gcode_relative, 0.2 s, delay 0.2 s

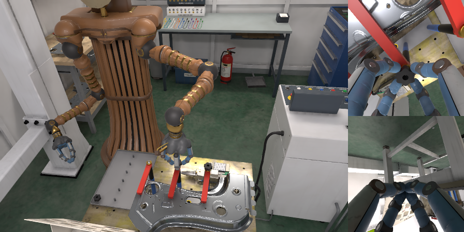R 467 -279 -6, 58 58 -58, -7 74 67, 6, tips 0 -14 178, 11 -2 179, 1 11 179, -10 -1 179. L 711 489 312, 0 0 -100, 8 -100 0, 34, tips 0 26 179, 28 -1 178, -1 -27 179, -26 0 178. Base. Camera 1513 615 1233, -78 -12 -62, -12 99 -5

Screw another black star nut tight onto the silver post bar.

T1 G91 G1 X0.0 Y0.0 Z0.0 A0.0 B0.0 C0.0 S0.0
T2 G91 G1 X-0.3 Y-0.8 Z-0.1 A0.0 B0.0 C-20.5 S19.1
